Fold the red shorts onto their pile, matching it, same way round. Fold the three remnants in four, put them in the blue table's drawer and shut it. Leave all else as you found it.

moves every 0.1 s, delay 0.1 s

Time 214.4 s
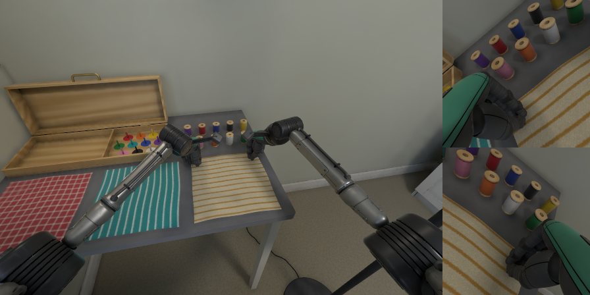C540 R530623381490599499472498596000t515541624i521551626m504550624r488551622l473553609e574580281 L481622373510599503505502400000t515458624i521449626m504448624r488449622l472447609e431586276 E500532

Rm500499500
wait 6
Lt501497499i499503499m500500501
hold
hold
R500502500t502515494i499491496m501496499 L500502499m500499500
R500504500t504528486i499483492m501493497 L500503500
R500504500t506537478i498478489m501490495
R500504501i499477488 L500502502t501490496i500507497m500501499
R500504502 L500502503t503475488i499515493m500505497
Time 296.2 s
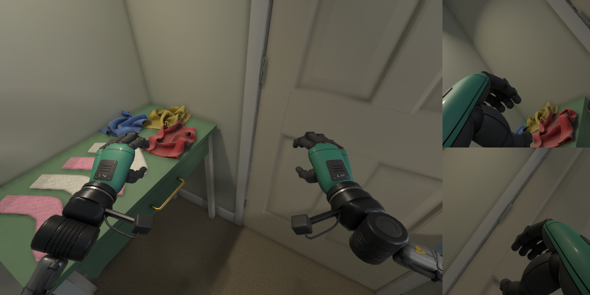C540 R549583338492562578494422562045t515517624i521577625m504577625r487577622l473579609e622566240 L454583338508562578494579438045t515483624i521423625m504423625r488423622l472420609e419603213 E500532

B457502448
B466501459
B476500471
B486500483
B495500493
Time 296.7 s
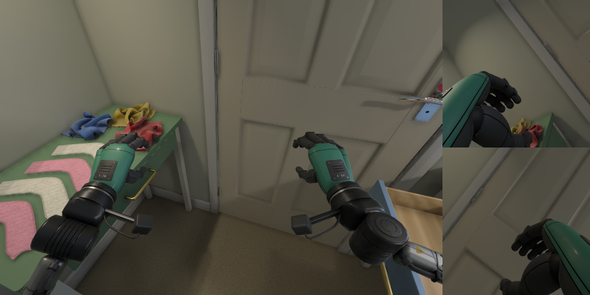C540 R549583338492562578494421561045t515517624i521577625m504577625r487577622l473579609e623566236 L454583338508562578494579439045t515483624i521423625m504423625r488423622l472420609e419603213 E500532

R500501503 B499497493
B499493486
B497489477
B495486469
B493483461
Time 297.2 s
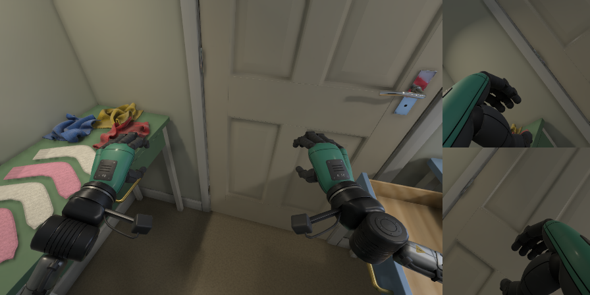C540 R549583338492562578493422562045t515517624i521577625m504577625r487577622l473579609e622566235 L454583337508562578494578438045t515483624i521423625m504423625r488423622l472420609e419603211 E500532

B492480453
B491476446
B490473440
B489471435
B488470430
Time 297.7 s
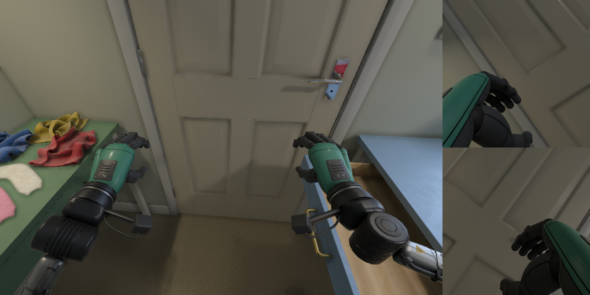C540 R549583337492562578494422562045t515517624i521577625m504577625r487577622l473579609e621566237 L454583337508562578494578438045t515483624i521423625m504423625r488423622l472420609e418603210 E500532

B487468426
B487466422
B487465420
B486465418
B485464418
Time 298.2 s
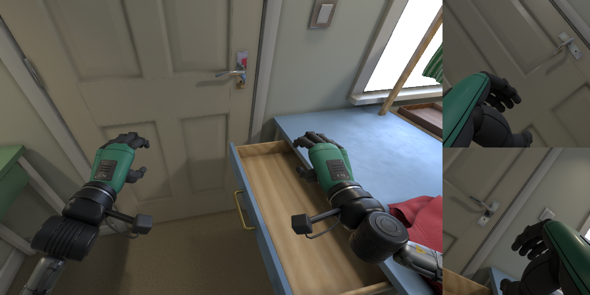C540 R549583337492562578494422562045t515517624i521577625m504577625r487577622l473579609e620566237 L454583337508562578494578438045t515483624i521423625m504423625r488423622l472420609e417603209 E500532

B486464418
B486465420
B487467422
B487468425
B488469429
